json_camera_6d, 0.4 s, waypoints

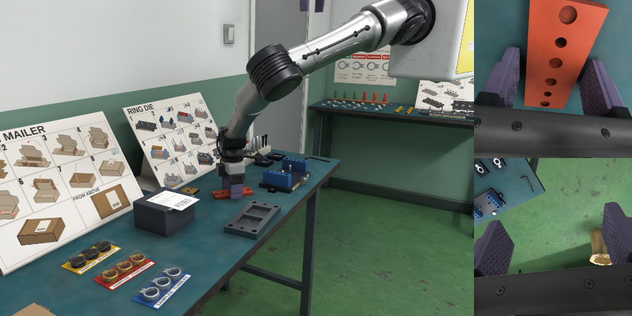R 318 -634 1571, 0 95 31, 73 -21 65, 94. L -16 103 1170, 0 95 30, 34 29 -90, 64. Base. Camera 1271, 0 -95 -31
{"right": {"position": [0.318, -0.634, 1.571], "rotation": [-0.684, -0.225, 0.694, 0.730, -0.209, 0.651], "gripper": 0.094}, "left": {"position": [-0.016, 0.103, 1.170], "rotation": [0.942, -0.098, 0.321, 0.336, 0.285, -0.898], "gripper": 0.064}, "base": [0.000, 0.000, 0.000]}

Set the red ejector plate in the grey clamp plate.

{"right": {"position": [0.318, -0.634, 1.571], "rotation": [-0.684, -0.225, 0.694, 0.730, -0.209, 0.651], "gripper": 0.094}, "left": {"position": [-0.016, 0.103, 1.170], "rotation": [0.940, -0.098, 0.328, 0.342, 0.284, -0.896], "gripper": 0.026}, "base": [0.000, 0.000, 0.001]}
